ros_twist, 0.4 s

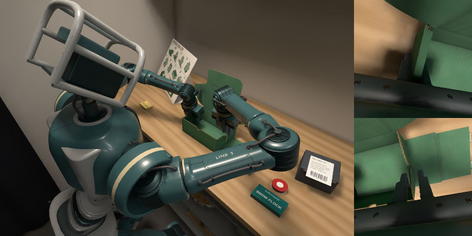R 498 -127 105, 27 0 -96, 2 -100 0, 20. L 536 95 23, 33 1 -94, 3 -100 0, 9. Base. Camera -88 -502 687, 51 62 -60, 76 -65 -3

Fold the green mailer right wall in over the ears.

right_twist: {linear: {x: 0.040, y: -0.237, z: -0.024}, angular: {x: -0.02, y: 0.58, z: 0.02}}
right_gripper: {position: 0.012}
left_twist: {linear: {x: 0.000, y: 0.000, z: 0.000}, angular: {x: 0.00, y: 0.00, z: 0.00}}
left_gripper: {position: 0.008}
cmd_vel: {linear: {x: 0.000, y: 0.000}, angular: {z: 0.000}}
